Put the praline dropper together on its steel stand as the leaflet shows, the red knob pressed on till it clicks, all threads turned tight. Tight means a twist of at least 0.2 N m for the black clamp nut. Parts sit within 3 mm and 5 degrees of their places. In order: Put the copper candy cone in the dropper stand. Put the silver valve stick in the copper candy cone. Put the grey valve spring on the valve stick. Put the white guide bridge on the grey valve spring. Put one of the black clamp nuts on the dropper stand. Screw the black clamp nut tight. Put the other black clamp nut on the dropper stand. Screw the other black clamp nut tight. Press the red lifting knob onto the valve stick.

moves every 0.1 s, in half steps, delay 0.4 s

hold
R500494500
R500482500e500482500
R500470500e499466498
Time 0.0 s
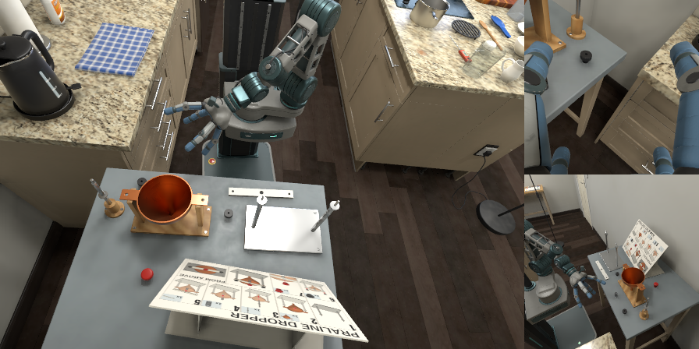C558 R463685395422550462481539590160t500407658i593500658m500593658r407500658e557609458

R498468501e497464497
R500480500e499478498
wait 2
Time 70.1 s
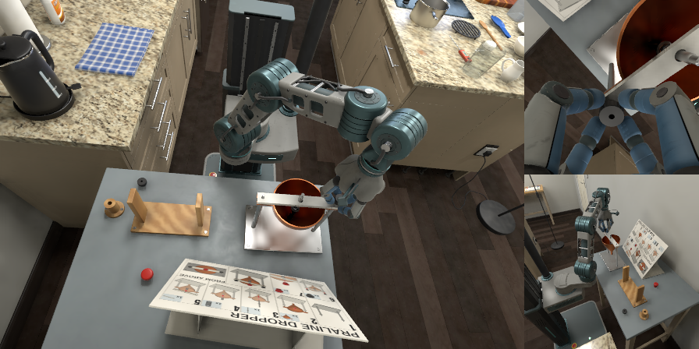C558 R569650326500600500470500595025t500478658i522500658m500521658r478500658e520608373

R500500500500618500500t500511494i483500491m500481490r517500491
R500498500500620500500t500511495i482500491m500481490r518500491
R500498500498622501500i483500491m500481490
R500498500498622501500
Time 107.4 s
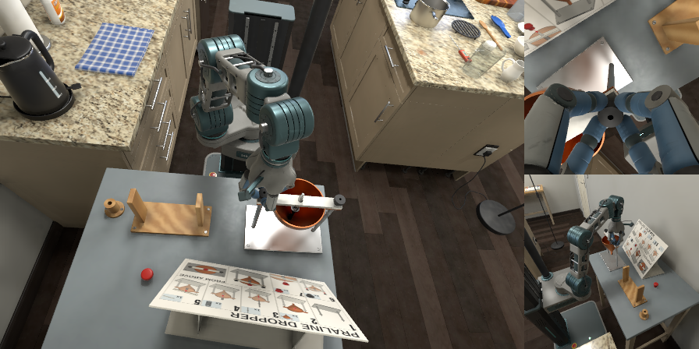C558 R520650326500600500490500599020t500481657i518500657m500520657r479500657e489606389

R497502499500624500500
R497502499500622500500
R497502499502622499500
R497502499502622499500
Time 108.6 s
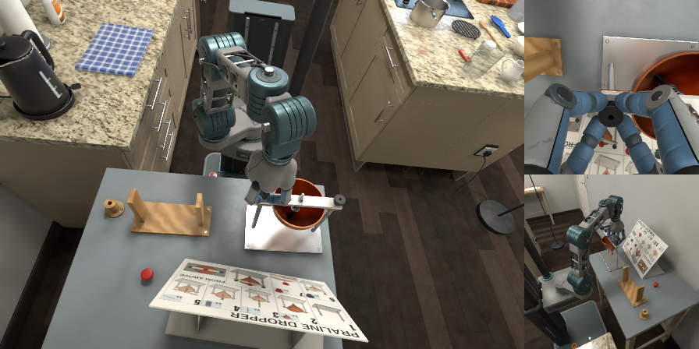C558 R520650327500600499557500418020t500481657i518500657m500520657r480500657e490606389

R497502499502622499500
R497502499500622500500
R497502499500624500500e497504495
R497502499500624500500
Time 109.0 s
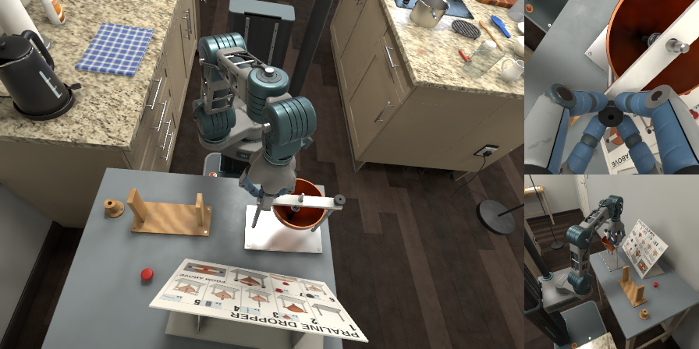C558 R520650326500600500472500404020t500481657i518500657m500520657r480500657e490605389

R497502499500622500500
R497502499500622500500
R497502499500622500500t500507497i486499493m500487494r514499493
R497502499500622500500t500503499i495500498m500496498r505500498
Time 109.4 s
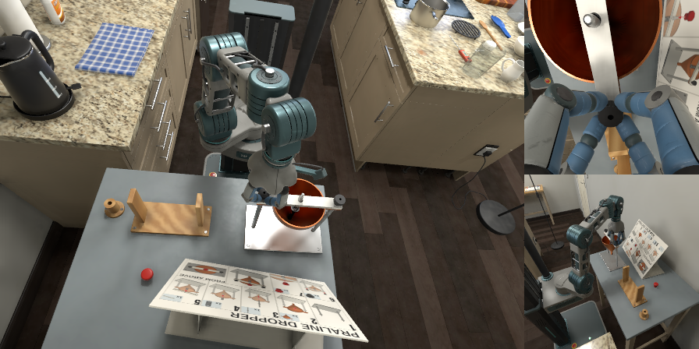C558 R520650326500600500407500463020t500480657i518500657m500519657r479500657e490605389

R497502499500612500500t500499500i501500500m500501500r499500500
R497502499500572500500t500497500i503500500m500503500r497500500
Rt500495500i505500500m500504500r496500500
hold
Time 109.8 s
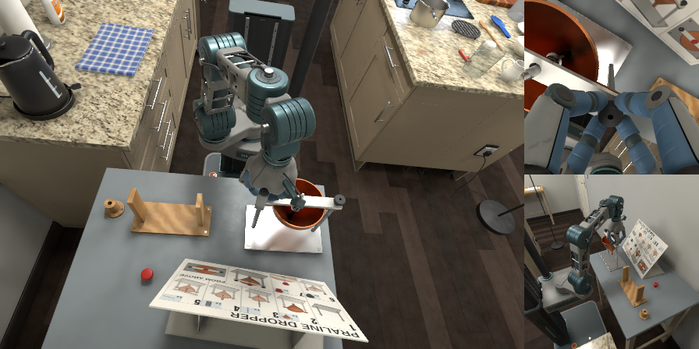C558 R520650326500600500413500550020t500480657i518500657m500520657r479500657e490605389

Rt500498500
R500500500500492500500i503500500
R500500500500450500500t500499500i503500500m500501500
R501500502500406500500m500501500
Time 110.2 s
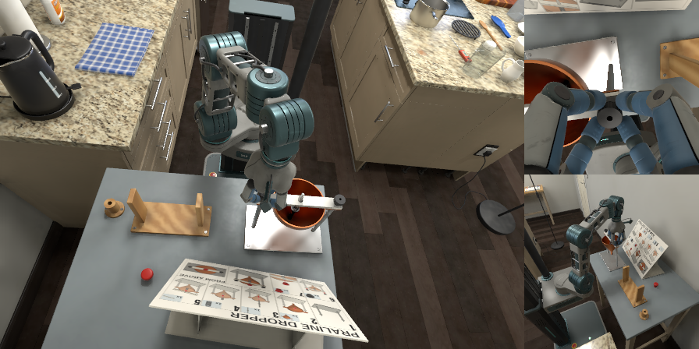C558 R519651326500600500442500581028t500476657i522500658m500523657r475500658e490605389

R501498502500384500500m500501500
R501498502500380500500
R500498500500378500500m500501500
R500498500500378500500
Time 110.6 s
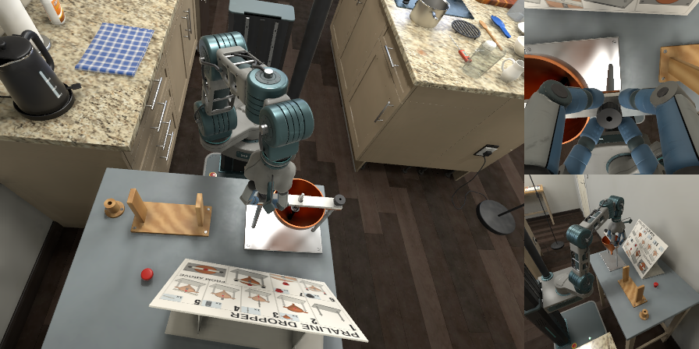C558 R519651326500600500423500564031t500475657i525500658m500525657r474500658e490605389

R500500500500380500500
R500500500500380500500e497506495
R500500500500380500500
R498500501500380500500
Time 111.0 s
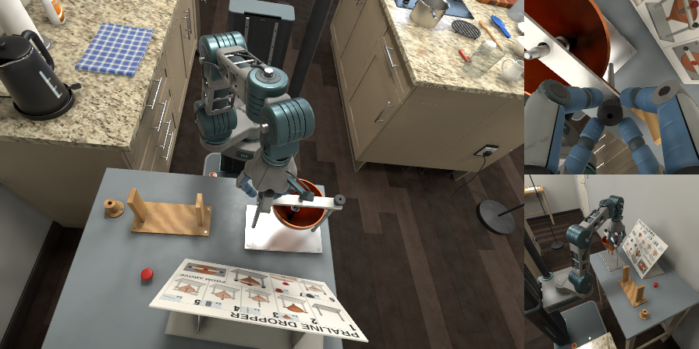C558 R520650326500600500402500481032t500474657i526500658m500526657r474500658e490605389

R502500499500380500500
R502500499501380502500
R498500501501380502500
R500500500500380500500
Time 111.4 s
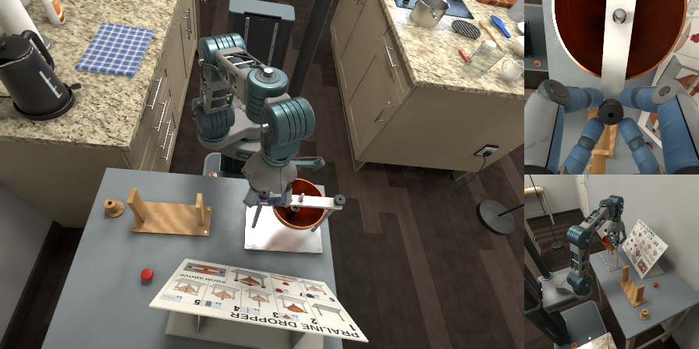C558 R519650326500600500454500411033t500474657i526500658m500526657r474500658e489605389

R500500500500380500500
R500500500500378500500
R500500500500378500500
R500500500500380500500e500508496
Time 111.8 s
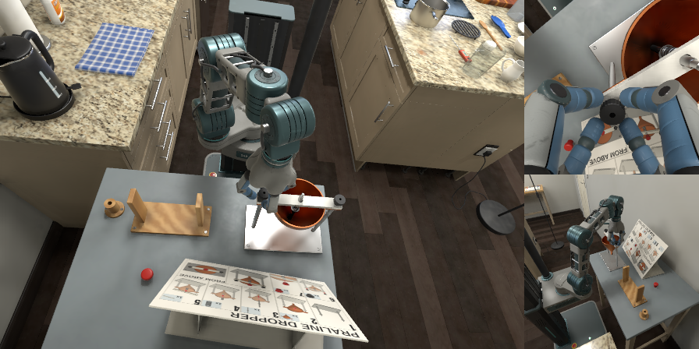C558 R520650326500600500540500408033t500474657i526500658m500526657r474500658e490605389

R501500502501380502500
R500500500500380500500
R502500499500380500500
R500500500498380501500
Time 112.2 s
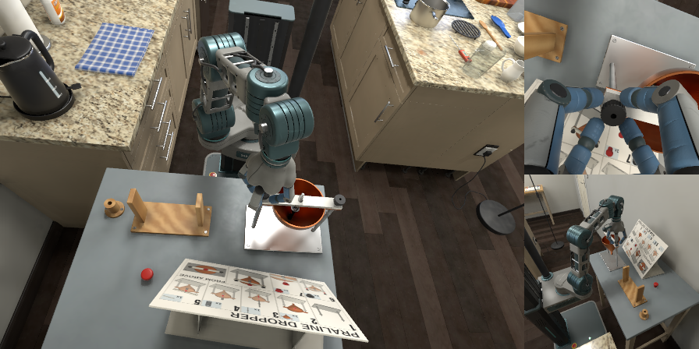C558 R520650326501600500597499475033t500474657i526500658m500526657r474500658e490606389

R498500501498380501500
R500500500500380500500t500504500i495500500m500496500r505500500
R500500500500378500500
R500500500500386500500t500504500i495500500m500496500r505500500
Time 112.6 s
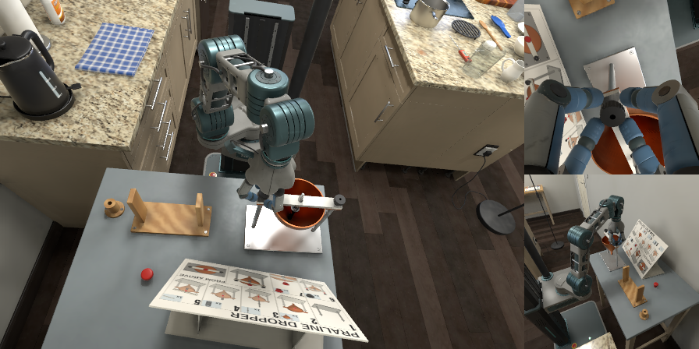C558 R520650326500600500580500559033t500474657i526500658m500526657r474500658e490606388

R500500500500430500500t500504500i494500500m500495500r505500500
R500500500500484500500t500504500i494500499r501500499
R498500501500546500500t500501500i498500499m500499500r503500499
R498500501500594500500t500504497i492500495m500492496r510500495
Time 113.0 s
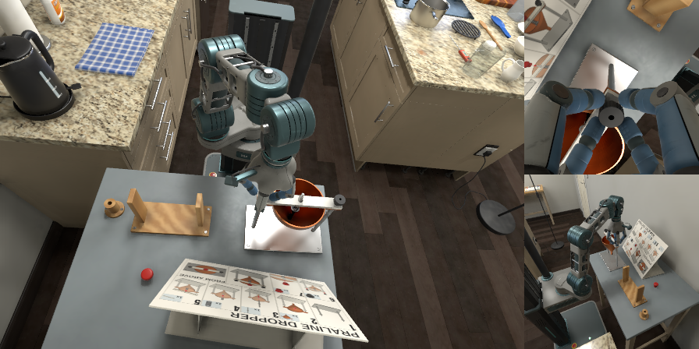C558 R520650326500600500504500600027t500477657i522500658m500523657r477500658e490606389

R500500500500616500500t500509495i486500492m500485492r518500491e499502498
R500500500500622500500t500511494i483500491m500482490r521500489
R499498498500622500500m500483491r519500490
R499498498500622500500
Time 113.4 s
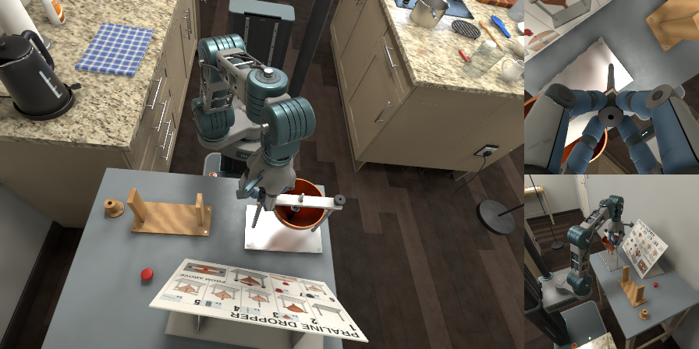C558 R520650326500600500508500600023t500479658i519500658m500521658r477500658e490606389

R499498498500620500500r519500491
R499498498500620500500t500509496e499504498
R499498498500622500500
R498498497500622500500
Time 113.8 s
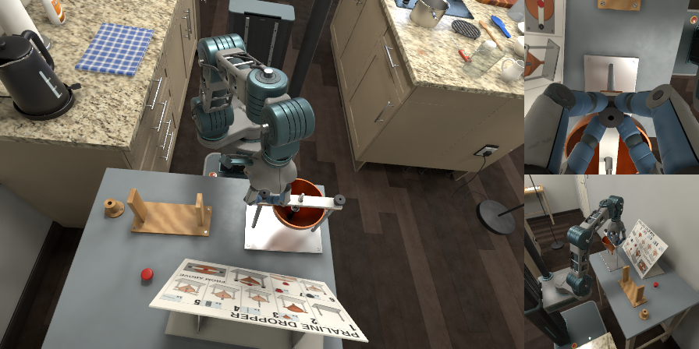C558 R520651327500600500582500557020t500481656i518500656m500520657r480500657e490606389

R498498497500622500500
R496498498500620500500
R496498498500620500500
R496498498500622500500
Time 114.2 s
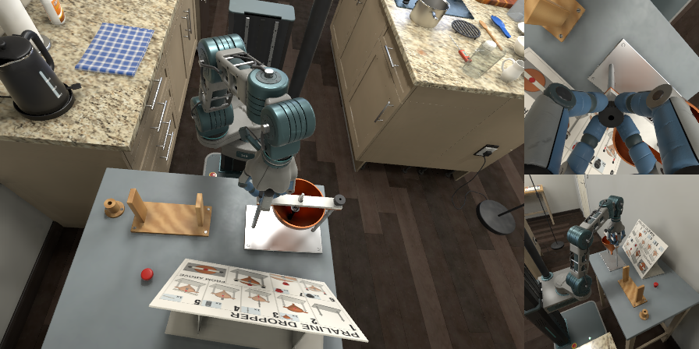C558 R520651327500600500596500471020t500481656i518500657m500520657r480500657e490606389

R496498498500622500500
R495498499500620500500e497504499
R496498500500620500500
R496498500500622500500
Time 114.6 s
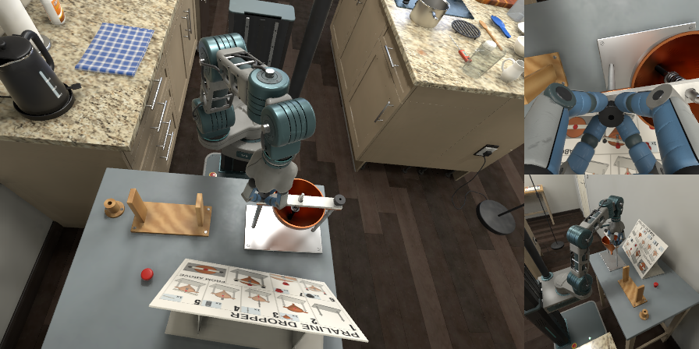C558 R520651326500600500537500407020t500481656i518500657m500520657r480500657e490605389

R496498500500622500500
R496498500500620500500
R496498500500620500500
R496498500500622500500
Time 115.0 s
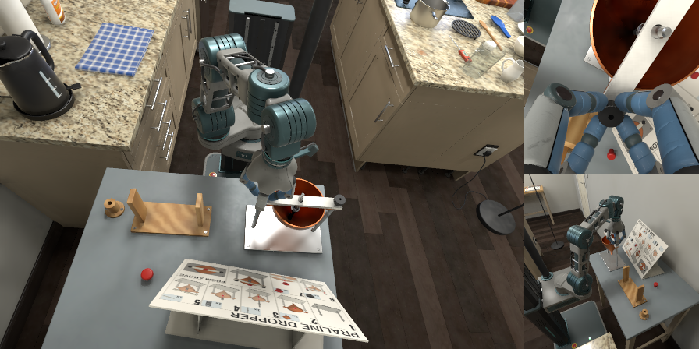C558 R520651326500600500451500413020t500481656i518500657m500519657r480500657e490605389

R497498502500622500500e497502499
R497498502500622500500t500507496i488500494m500488494r514500493
R497498502500620500500t500502499i496500498m500496498r505500498
R498498501501612502500t500499500i501500500m500501500r499500500
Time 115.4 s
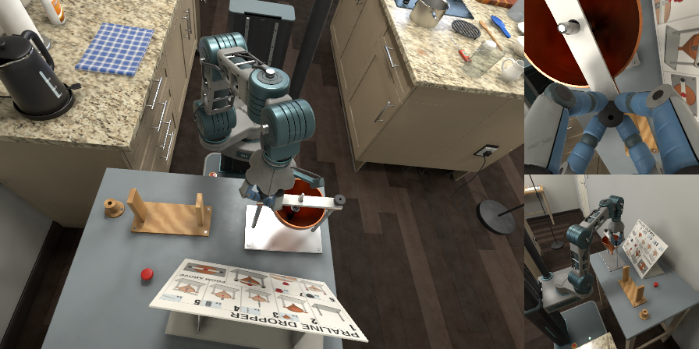C558 R520651326500600500401500484020t500481656i518500657m500519656r480500657e490605389

R498498501500572500500t500497500i503500500m500503500r497500500
Rt500497500i504500500m500504500r497500500
hold
Rt500499500m500502500
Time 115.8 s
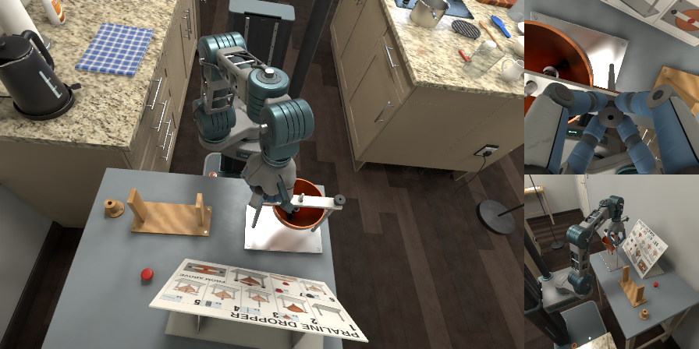C558 R520651326500600500426500567021t500480656i519500657m500520657r479500658e490605389

R500500500501492502500i502500500r498500500
R500500500501450502500t500499500i502500500m500501500
R500500500500404500500t500498501i502500501
R500500500499384498500m500502501
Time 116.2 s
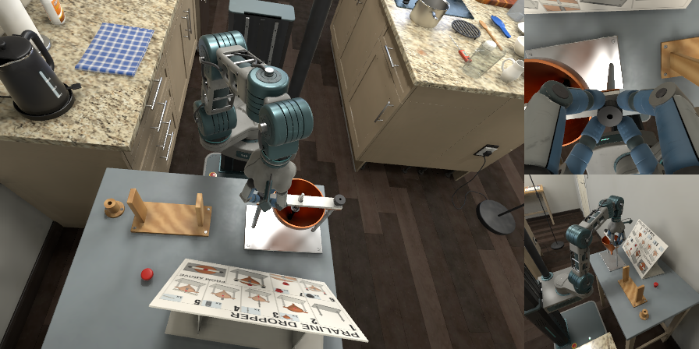C558 R520651326501600500442500581028t500477657i523500657m500524657r476500658e490604389

R500500500500380500500
R500500500500380500500i501500500
R500500500500380500500
R500500500500380500500e498506497
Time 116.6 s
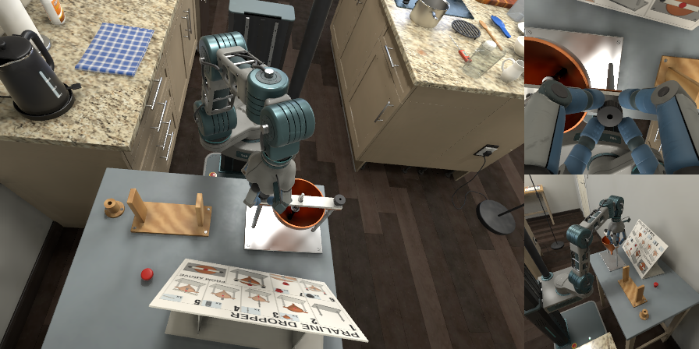C558 R520651326500600500411500546031t500475657i525500657m500525657r474500658e490604389

R500500500500380500500
R500500500500380500500
R500500500500378500500
R500500500500378500500
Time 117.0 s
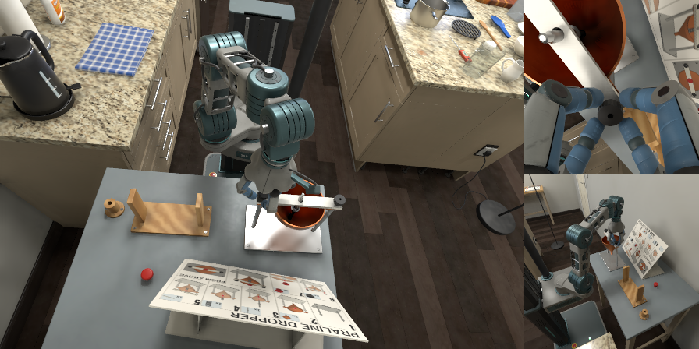C558 R520651326500600500409500460032t500474658i526500658m500526658r474500658e490605389

R500500500500380500500
R500500500500380500500
R500500500501380502500
R500500500501380502500
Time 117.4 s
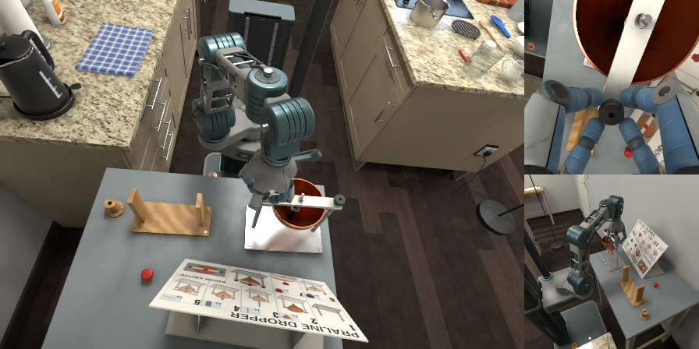C558 R520651326500600500475500403032t500474658i526500658m500526658r474500658e489605389

R500500500500380500500
R500500500500380500500e498508497
R500498500500378500500
R500500500500378500500
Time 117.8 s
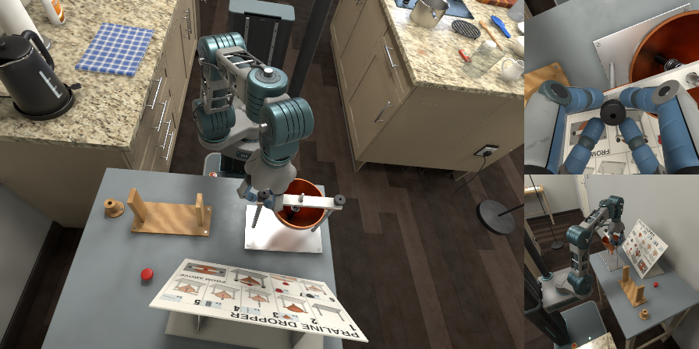C558 R520651326500600500560500420032t500474658i526500658m500526658r474500658e490605389

R502500499500380500500
R500500500498380501500
R500500500498380501500
R500500500500380500500
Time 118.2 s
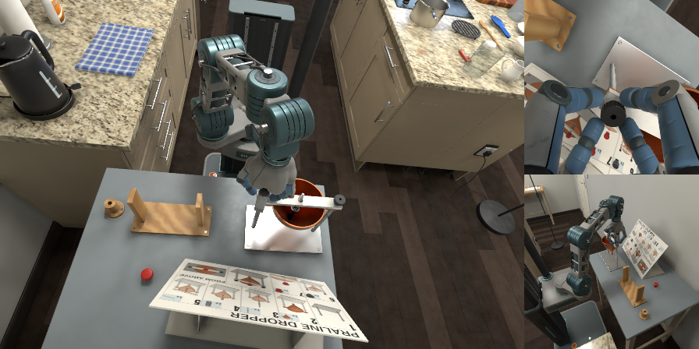C558 R519651326500600500600500497032t500474658i526500658m500526658r474500658e490606388

R500500500500380500500t500505500i495500500m500495500r506500500
R500500500500380500500
R498500501500388500500t500505500i495500500m500494500r506500500
R500500500500428500500t500505500i495500500m500494500r501500500
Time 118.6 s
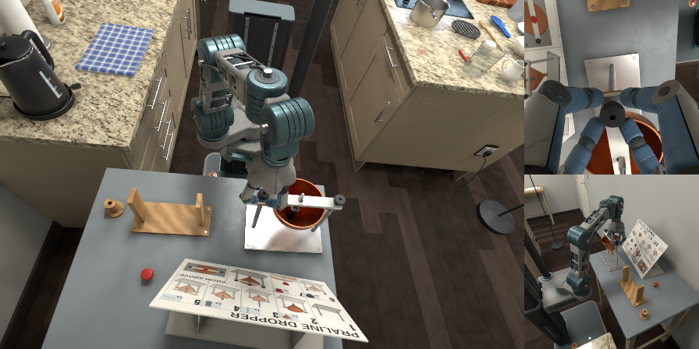C558 R520651326500600500565500576032t500474658i526500658m500526658r474500658e490606388

R500500500500482500500t500505500i495500500m500499500
R498500501500546500500t500501500i499500500m500497499r503500499
R500500500500596500500t500505497i493500496m500490495r511500495e499502498
R500500500500618500500t500509495i487500493m500484492r517500492
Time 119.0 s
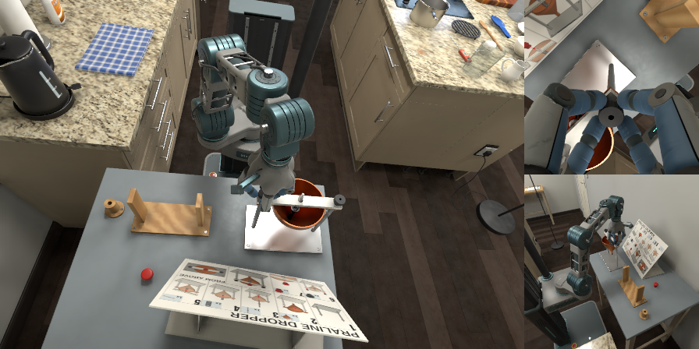C558 R520651326500600500488500599024t500479658i521500658m500522658r478500659e490606389

R500500500500620500500t500513493i482500490m500479489r521500489
R500498500500620500500
R500498500500622500500
R500498500500622500500t500511494r519500490e499504498
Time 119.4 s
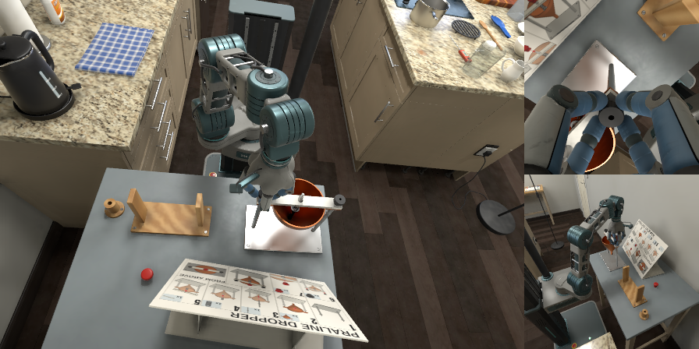C558 R520651326500600500529500596021t500481658i519500658m500521658r479500658e489606388

R499498498500620500500
R499498498500620500500
R499498498500622500500
R499498498500622500500
